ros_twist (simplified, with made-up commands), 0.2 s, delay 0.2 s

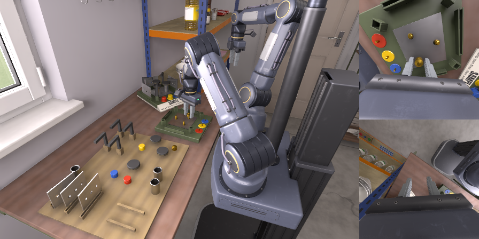R 191 -484 1113, 0 0 -100, -58 82 0, 40. L 351 -191 915, 0 0 -100, 88 -47 0, 29. Base. Camera 112 713 1482, 26 -80 -54, -95 -31 2

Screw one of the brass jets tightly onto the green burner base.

right_twist: {linear: {x: 0.000, y: 0.000, z: 0.000}, angular: {x: 0.00, y: 0.00, z: 0.00}}
right_gripper: {position: 0.040}
left_twist: {linear: {x: 0.003, y: 0.005, z: 0.002}, angular: {x: -0.04, y: -0.01, z: 1.23}}
left_gripper: {position: 0.018}
cmd_vel: {linear: {x: 0.000, y: 0.000}, angular: {z: 0.00}}
